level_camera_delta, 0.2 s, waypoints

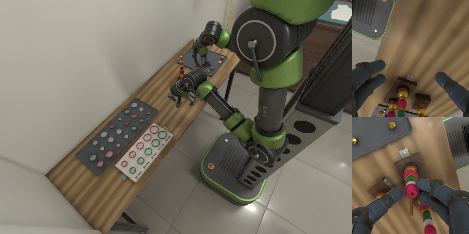R 83 669 811, 0 100 0, 59 0 -81, 19, tips 0 -19 146, 12 17 147, -12 18 147. L -20 693 574, 6 96 27, -97 0 24, 71, tips 0 45 145, 12 -43 146, -12 -43 147. Base. Camera 1629, -7 82 56, 100 8 0

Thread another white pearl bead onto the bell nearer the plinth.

R499500500500500500506t500498500i500503500m500502500 L500500500500500500501t500500500i500500500m500500500 B500500500
